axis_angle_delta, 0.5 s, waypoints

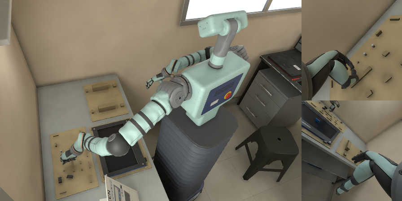R 327 42 995, 2 3 -100, 53 84 3, 81, tips 13 -10 103, 18 89 104, 3 89 106. L 215 689 860, 1 1 -100, -27 -96 -1, 0, tips 15 -28 90, 16 -45 92, 5 -36 59. Base. Camera -448 761 2005, 51 -45 -73, -59 -80 9

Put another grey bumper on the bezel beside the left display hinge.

right position: -0.1 0.0 0.0; thumb: 0.0 0.0 0.0; index: 0.0 0.0 0.0; middle: 0.1 -0.1 0.1
left position: -6.9 -9.9 0.0; rotation: -0.99 -0.09 0.05 0.3; thumb: 0.0 -0.3 -0.1; index: 0.0 0.3 -0.2; middle: 0.0 0.0 0.0
base: 0.0 0.0 0.0
